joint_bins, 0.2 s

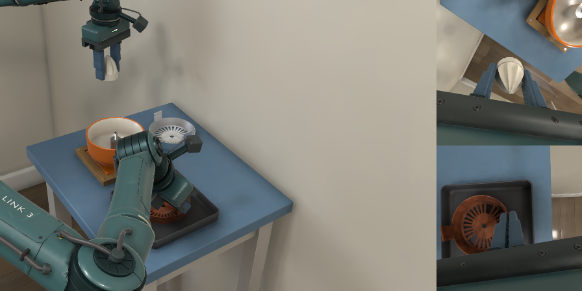R joints 53 60 -72 116 -136 64 50, 487 -240 46, 51 8 -85, 18 -98 1, 2. L joints 75 27 -66 79 -107 104 158, 539 150 142, 0 -1 -100, -93 -36 1, 41. Torso joints 426. Base. Camera 9 -870 755, 54 61 -58, 79 -61 9

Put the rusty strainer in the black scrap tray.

128 128 128 128 128 128 128 39 128 128 128 128 128 128 128 72 128 128 128 128
